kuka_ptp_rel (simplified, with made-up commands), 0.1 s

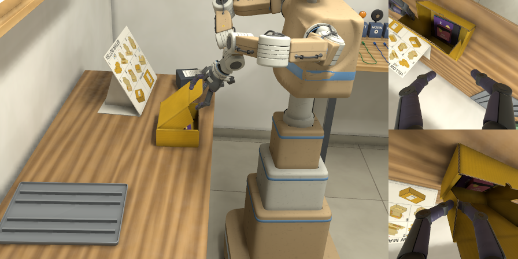R joints 81 23 -114 114 -39 -63 52, 453 -100 119, 71 21 -67, -28 96 0, 0, tips 0 -6 144, 0 7 147. L joints 109 45 -111 125 -48 -20 97, 446 172 240, 51 -35 -79, -23 82 -52, 70, tips 0 43 146, 0 -43 147. Torso joints 558. Base. Camera 548 1854 1048, -5 -87 -49, -100 4 3

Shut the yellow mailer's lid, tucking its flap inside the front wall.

L: PTP_REL {A1 -0.05, A2 -4.43, A3 1.92, A4 -4.48, A5 -1.99, A6 4.20, A7 8.97}
L: GRIP(70.5)
